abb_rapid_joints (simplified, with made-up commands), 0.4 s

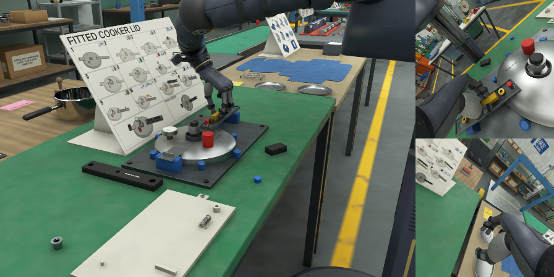R joints 87 102 -79 124 -100 62 -154, 419 -436 312, 0 0 -100, 100 0 0, 40, tips 15 19 124, 24 75 125, 6 74 125, -10 40 66, -21 39 60. L joints 76 16 -104 66 115 -91 -130, 471 93 73, 0 0 -100, 100 8 0, 11, tips 15 -33 124, 23 -60 125, 7 -58 125, -11 -43 56, -22 -42 51. Torso joints 814. Camera -139 1005 457, 53 -75 -39, -82 -58 -1
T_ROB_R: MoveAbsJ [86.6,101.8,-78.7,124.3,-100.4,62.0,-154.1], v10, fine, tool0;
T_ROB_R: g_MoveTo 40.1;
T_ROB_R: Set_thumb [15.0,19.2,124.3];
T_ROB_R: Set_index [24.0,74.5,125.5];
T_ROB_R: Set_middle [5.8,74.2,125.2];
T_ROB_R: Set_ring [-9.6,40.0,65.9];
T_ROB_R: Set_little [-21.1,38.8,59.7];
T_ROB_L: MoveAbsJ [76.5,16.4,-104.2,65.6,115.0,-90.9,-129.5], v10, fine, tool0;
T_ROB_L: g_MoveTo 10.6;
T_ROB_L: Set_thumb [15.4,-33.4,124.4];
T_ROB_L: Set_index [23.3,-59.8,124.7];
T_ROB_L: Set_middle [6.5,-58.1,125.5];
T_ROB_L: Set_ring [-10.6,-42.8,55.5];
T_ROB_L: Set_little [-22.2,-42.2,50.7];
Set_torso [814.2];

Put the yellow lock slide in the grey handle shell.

T_ROB_R: MoveAbsJ [86.6,101.8,-78.6,124.4,-100.4,62.1,-153.9], v10, fine, tool0;
T_ROB_R: g_MoveTo 40.7;
T_ROB_R: Set_thumb [15.2,18.8,124.3];
T_ROB_R: Set_ring [-9.7,40.0,65.4];
T_ROB_R: Set_little [-20.8,38.8,59.7];
T_ROB_L: MoveAbsJ [76.5,14.6,-105.1,64.0,114.2,-92.5,-128.6], v20, fine, tool0;
T_ROB_L: g_MoveTo 0.0;
T_ROB_L: Set_thumb [16.1,-44.8,121.1];
T_ROB_L: Set_index [22.6,-55.5,123.3];
T_ROB_L: Set_middle [6.0,-50.5,122.3];
T_ROB_L: Set_ring [-10.8,-43.0,55.2];
T_ROB_L: Set_little [-21.8,-42.3,50.8];
